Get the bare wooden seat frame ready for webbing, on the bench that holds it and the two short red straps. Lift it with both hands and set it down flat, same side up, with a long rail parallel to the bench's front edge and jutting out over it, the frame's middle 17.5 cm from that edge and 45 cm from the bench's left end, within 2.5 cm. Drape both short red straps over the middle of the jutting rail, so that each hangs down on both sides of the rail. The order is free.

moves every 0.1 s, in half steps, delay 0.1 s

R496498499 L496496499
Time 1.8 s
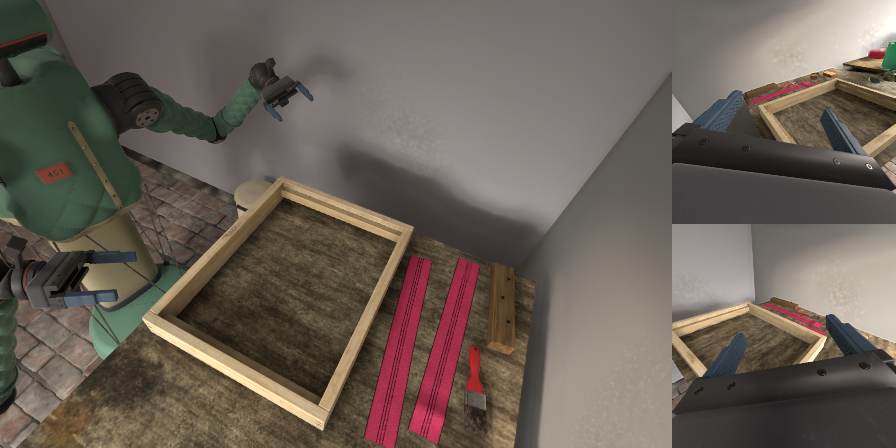C547 R412643342598509517519468407110e297746317 L480641500558507419422533447110e377728597

R498498501
R501498504501500502500
R508502506504498505500e510492492 L498498501
R514506512506498506500e510486484
R520508517508498510500e516480478
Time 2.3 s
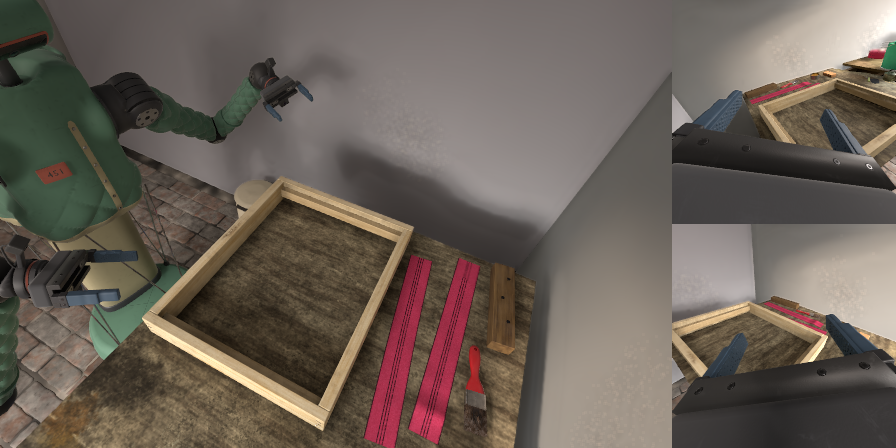C547 R413643343598511518520469407110e299746317 L480641500558507419422533447110e377727597

R526512521509496514500e523474474
R531514524510496518500e525468468
R536522526511498522500e528462463
R538526527513500525500e531454460
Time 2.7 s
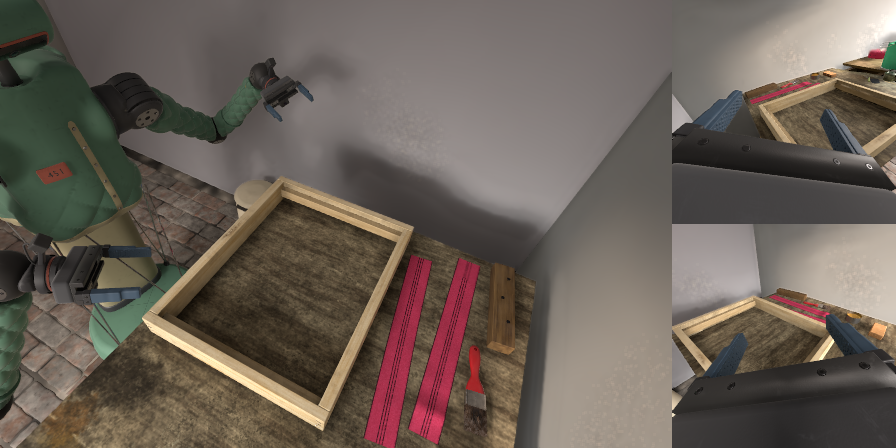C547 R419646347596519521525478406110e302741311 L480642500558507419422533447110e377728597

R540532527513502527500e531450458
R540534525512504530500e532444456
R537540524513508532500e531440454
R535544518511512532500e531436452
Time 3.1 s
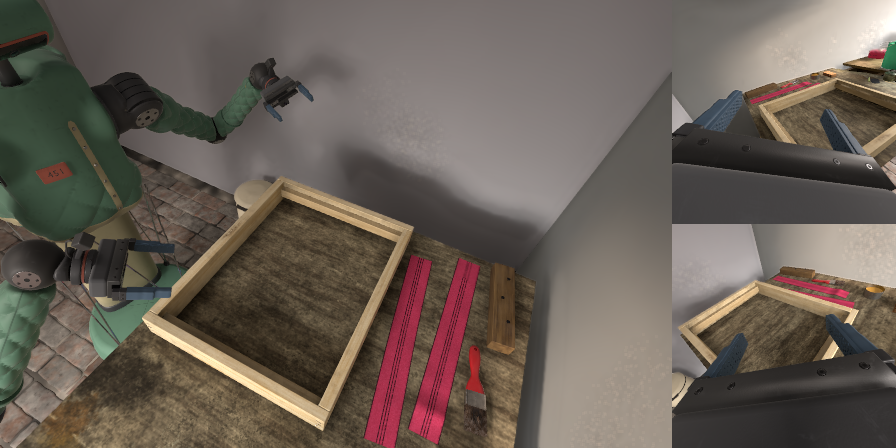C547 R428653353591535522527492404110e308730303 L480642500558507419422533447110e377728597

R533550512509514533500e529432453
R531552505509518533500e527430455
R526554496507522534500e524428456
R520554489506526532500e522426459
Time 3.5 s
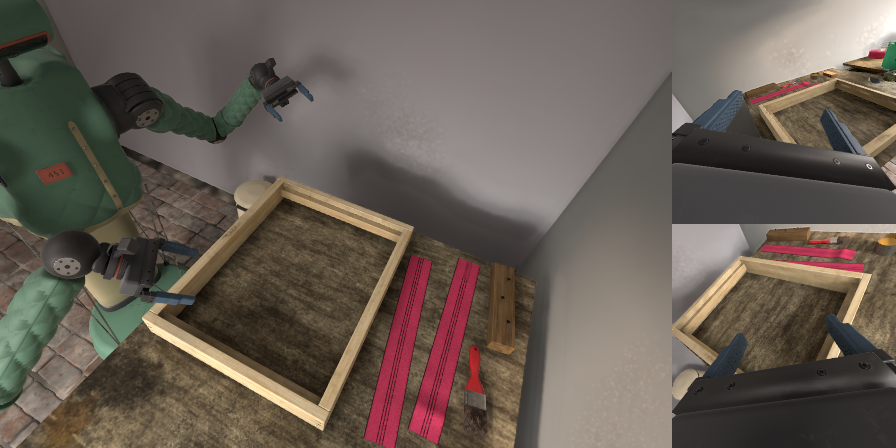C547 R436664356582555516517504402110e314717293 L480642500558507419422533447110e377728597

R517552480504528530500e519426462
R511550475503528528500e516430465
R508548468500530525500e513432468
R503544463499530521500e510440473
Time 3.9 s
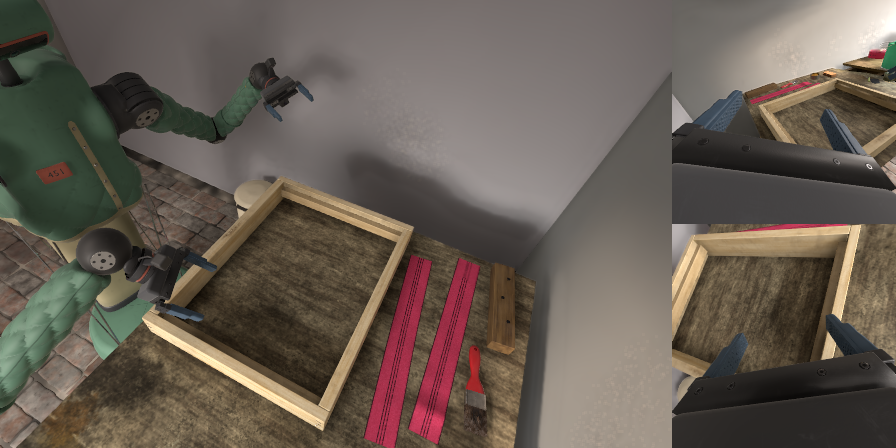C547 R441676352570571503495509401110e317701284 L480641500558507419422533447110e377728597

R500536460497530518500e509444476
R497534459497530516500e508446479
R495528460496526514500e504452482
R494522464497524511500e504460486
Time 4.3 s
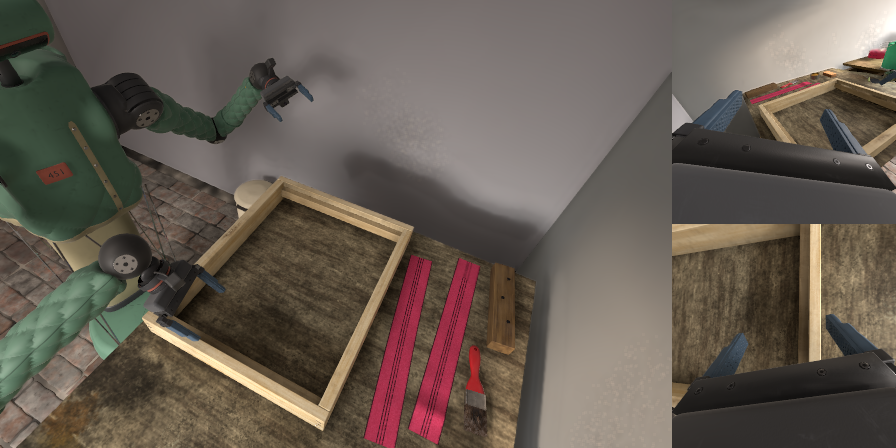C547 R442685344558580487472505404110e318689279 L480642500558507419422533447110e377728597

R493518466497520509500e503466489
R494510475497516505500e504474492
R494506483499510503500e503484495
R494502489499506503500e504492499
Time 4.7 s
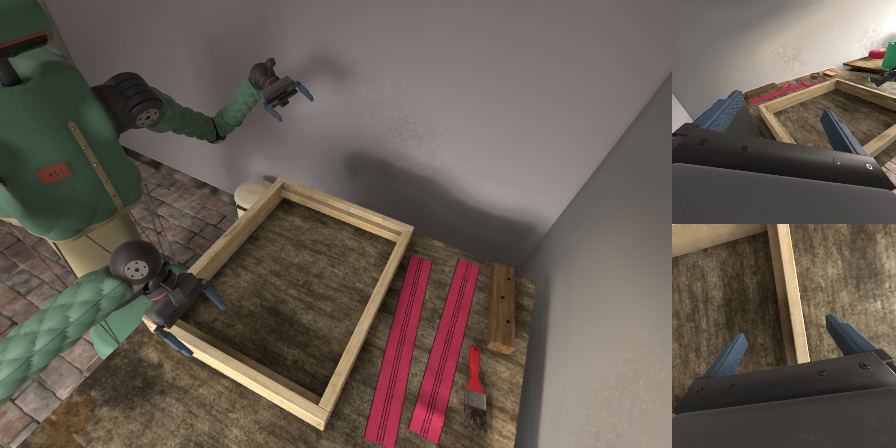C547 R441690337550584478458501409110e318681276 L480642500558507419422533447110e377728597

Re504498501
hold
R498498501
hold
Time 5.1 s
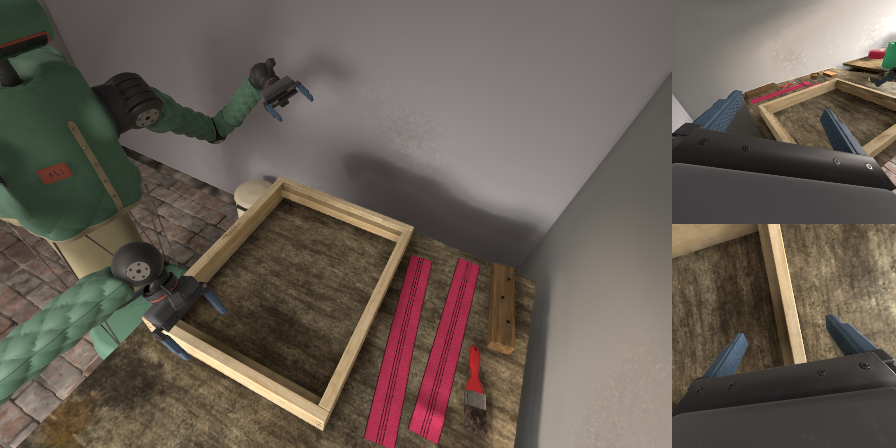C547 R441690336549584476456500410110e318680276 L480641500558507419422533447110e377728597

hold
hold
R496496499
R494494500
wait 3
